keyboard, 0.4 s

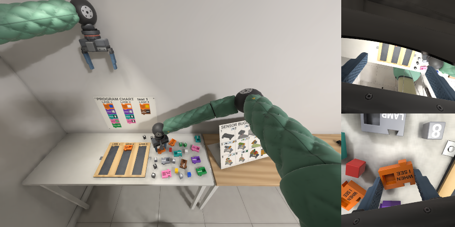R -71 740 491, 0 100 1, -90 0 -43, 57. L -345 184 606, 0 100 0, 100 0 0, 110. Camera 759, 0 63 77, 100 0 0

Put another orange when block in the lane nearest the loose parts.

R> r4 x10
